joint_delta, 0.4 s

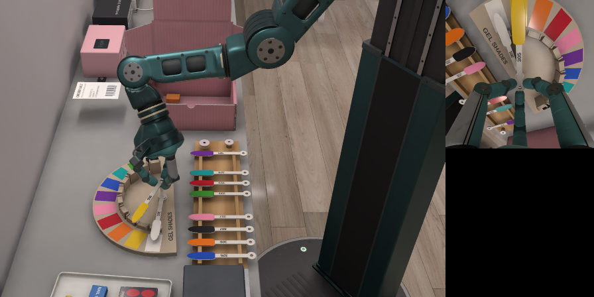R joints 32 26 55 33 -105 57, 446 -164 73, 0 0 -100, 4 -100 0, 14, tips 0 -15 152, 13 8 152, -13 8 152. Torso joints 812. Base. Camera 869 624 897, -46 -62 -64, -82 58 3

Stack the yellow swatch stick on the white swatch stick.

R501507462497528484486t500502499i497497499m503497498 B500500500
